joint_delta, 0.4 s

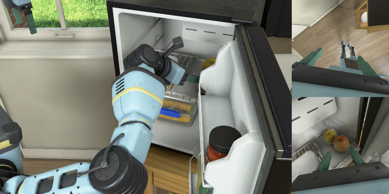R joints 137 48 -102 93 -110 69 55, 615 -311 1362, 83 -10 -55, -12 -99 0, 58. L joints 163 39 -110 84 -44 115 -132, 351 252 1430, 0 0 -100, 0 -100 0, 110. Torso joints 505. Camera 15 -830 1906, 49 61 -62, 75 -66 -4

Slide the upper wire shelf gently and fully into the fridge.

R500621510706415479564442
